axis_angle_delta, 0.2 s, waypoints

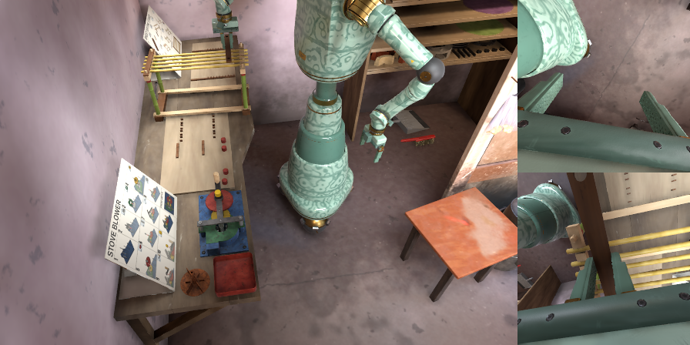R 415 -201 1171, 0 0 -100, 94 -33 0, 23. L -23 360 797, 6 -4 -100, 8 100 -4, 110. Base. Camera 915 1307 2020, -26 -63 -73, -91 42 -4

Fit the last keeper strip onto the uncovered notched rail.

right position: 0.1 0.0 0.0; rotation: -0.46 0.89 -0.01 0.1; gripper: 0.0
left position: 0.1 0.0 0.0; rotation: -0.39 0.92 0.01 0.1
base: -2.4 -1.1 -1.3
